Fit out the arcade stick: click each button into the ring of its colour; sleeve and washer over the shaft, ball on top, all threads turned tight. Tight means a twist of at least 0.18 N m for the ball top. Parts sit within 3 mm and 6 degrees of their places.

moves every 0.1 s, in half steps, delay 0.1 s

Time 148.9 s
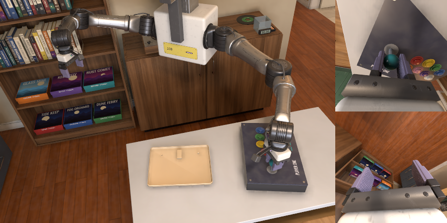C542 R364697560501600498457498410094e362664641 L581740431500600500493500600033e599689510

L495500498501628502500
L495500498501628502500
L496500500501628502500
L496500500500628500500
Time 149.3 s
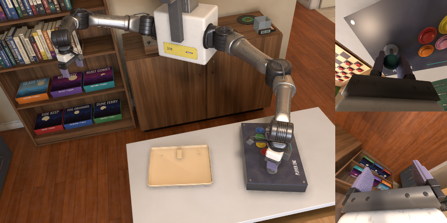C542 R364697560501600498457498410094e362664641 L580740431500600500581500559033e599689510

L496500500500628500500
L496500502500610500500
L496500502501564502500
hold
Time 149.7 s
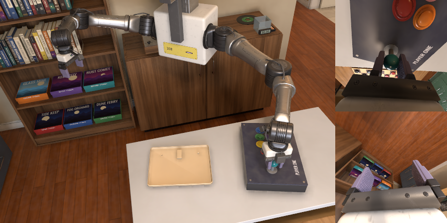C542 R364697560501600498457498410094e362664641 L580740431500600500600500493033e599690510

L498500501
hold
hold
L498500501500500500510
L498500501500500500508
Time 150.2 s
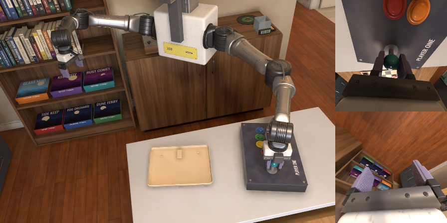C542 R364697560501600498457498410094e362664641 L580740431500600500599500489033e599690510

hold
hold
L500500500500482500500
L500500500500440500500
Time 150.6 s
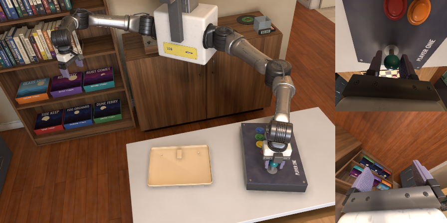C542 R364697560501600498457498410094e362664641 L580740431500600500600500498041e599690510

L500500500500402500500
L500500500500386500500e500494500
L500500500500382500500
L500500500500382500500
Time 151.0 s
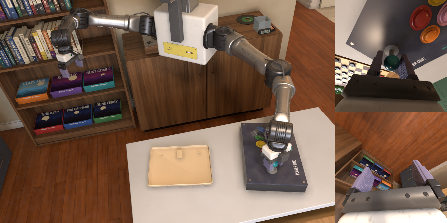C542 R364697560501600498457498410094e362664641 L580739431500600500571500570041e599689510

L500502500500382500500
L500500500500384500500
L500498500500382500500
L500498500500382500500
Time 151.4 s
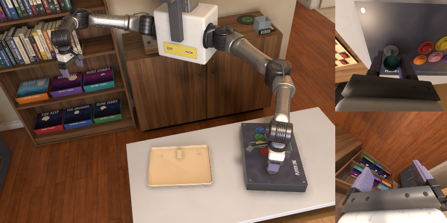C542 R364697560501600498457498410094e362664641 L580740431500600500507500600041e599690510

L500500500500382500500
L500502500500382500500
L500500500500382500500e502492499
L500500500500384500500
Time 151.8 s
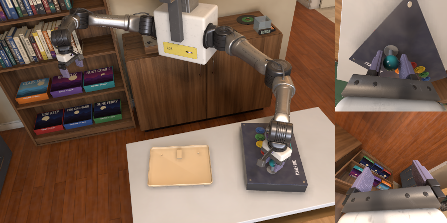C542 R364697560501600498457498410094e362664641 L580740431500600500423500564041e599689510

L502498499500384500500
L500500500500382500500
L500500500500382500500
L500500500500382500500
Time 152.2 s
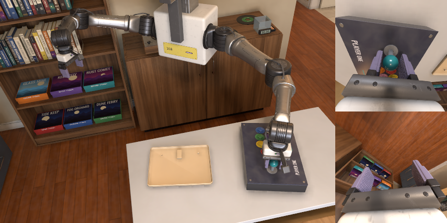C542 R364697560501600498457498410094e362664641 L580740431500600500400500497041e599689510

L501500502500382500500
L500500500500384500500
L500500500500400500482
L500500500500442500500
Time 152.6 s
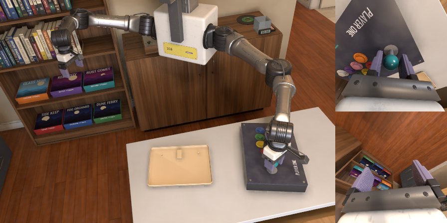C542 R364697560501600498457498410094e362665641 L580740431500600500436500423041e599689510

hold
hold
hold
hold
L497500499500518500500
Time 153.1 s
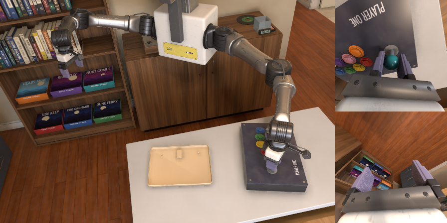C542 R364697560501600498457498410094e362665641 L580740431500600500438500421033e600689510

L497500499500562500500
L497500499500602500500
Re500498500 L497500499500620500500e496494497
L497500499500622500500
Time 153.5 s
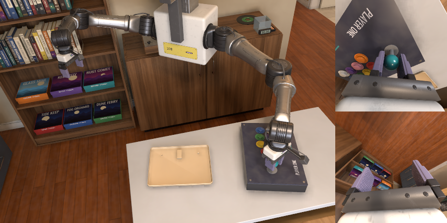C542 R364697560501600498457498410094e362664641 L580740431500600500409500459033e599689510

L497500499500622500500
L497500499500624500500
L497500499500624500500
L497500499500622500500
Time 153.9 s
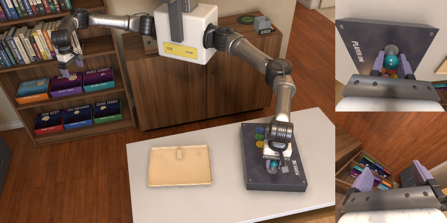C542 R364697560501600498457498410094e362664641 L580740431500600500410500543033e599689510

L497500499500622500500
L497500499500622500500
L497500499500624500500
L497500499500624500500
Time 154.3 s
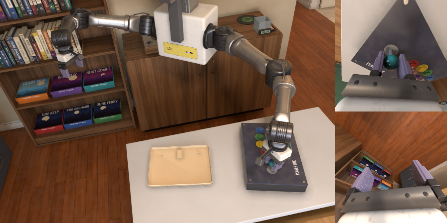C542 R364697560501600498457498410094e362664641 L580740431500600500473500596033e599690510

L499500498500624500500
L499500498500612500500e499494498
L499500498500586500500
L497500499500562500500
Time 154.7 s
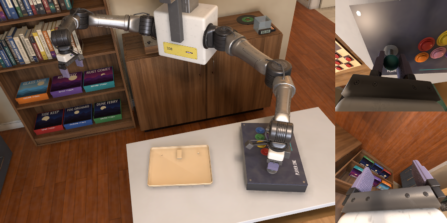C542 R364697560501600498457499410094e362665641 L580740431500600500551500586033e599689510

L497500499500552500500
L497500499500550500500
L499500498500552500500
L499500498500552500500
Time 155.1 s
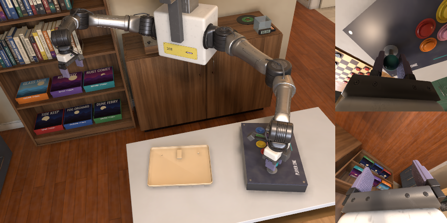C542 R364697560501600498457498410094e363665641 L580740431500600500578500562033e599689510

L499500498500552500500
L497500499500544500500
L497500499500528500500
hold
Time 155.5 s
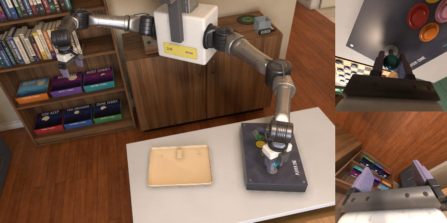C542 R364697560501600498457498410094e363665641 L580740431500600500594500535033e599690510

hold
L499500498498504501513
hold
hold
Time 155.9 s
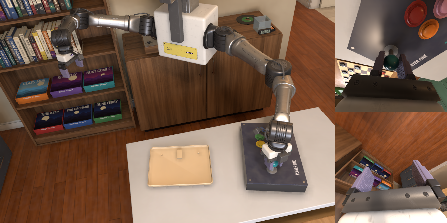C542 R364697560501600498457498410094e363665641 L580740431500600500594500533033e599690510

hold
hold
L500502500
L500500500500500500514
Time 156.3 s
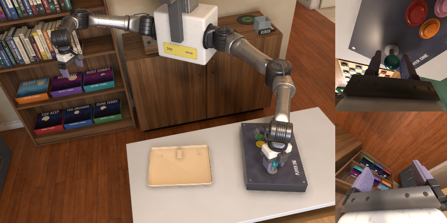C542 R364697560501600498457498410094e362665641 L580740431500600500595500532046e599690510

L500486500
L500466500
L500440504
L498420510
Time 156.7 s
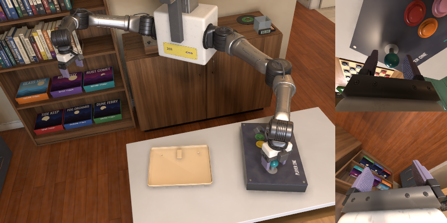C542 R364697560501600498457498410094e362665641 L580733431500600499595500532060e600687510

L496416531
L493422557
L491438579
L488452587503500501500
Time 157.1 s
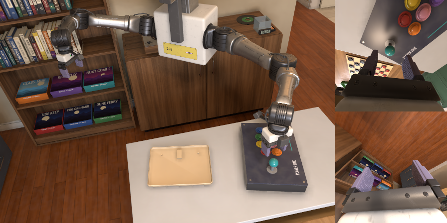C542 R364697560501600498457498410094e362665641 L578717441500600499595500532060e609683516

L488468573
L491478554
L495490530
L497496513
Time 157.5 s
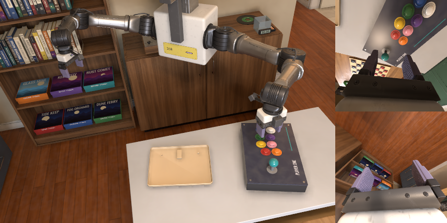C542 R364697560501600498457498410094e362665641 L577712452500600500595500532060e616683522

hold
hold
hold
hold
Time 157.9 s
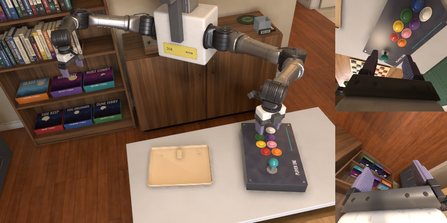C542 R364697560501600498457498410094e362665641 L576712453500600500595500532060e616683522

hold
hold
hold
hold
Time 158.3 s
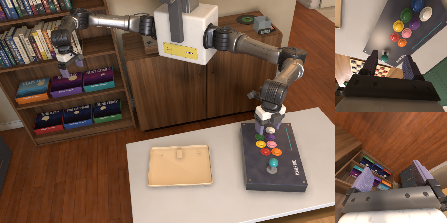C542 R364697560501600498457498410094e363665641 L576712453500600500595500532060e616683522

hold
hold
hold
hold
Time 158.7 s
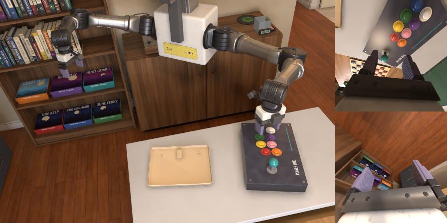C542 R364697560501600498457498410094e363665641 L576712453500600500595500532060e616683522

done
